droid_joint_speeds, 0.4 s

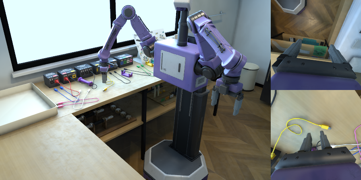R joints 163 23 -37 126 -13 -30 26, 321 -483 67, 0 -5 -100, 68 73 -4, 30. L joints 159 -15 -59 114 51 -82 -43, 329 486 278, 0 0 -100, 0 100 0, 94. Torso joints 682. Base. Camera 1193 913 801, -58 -68 -45, -77 64 0

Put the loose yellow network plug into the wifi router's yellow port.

[0.04, 0.03, -0.03, 0.00, 0.00, 0.01, -0.04, 0.68, 0.01, -0.01, 0.00, 0.01, 0.00, 0.00, 0.00, 0.00, 0.000, 0.000, 0.000, 0.000]
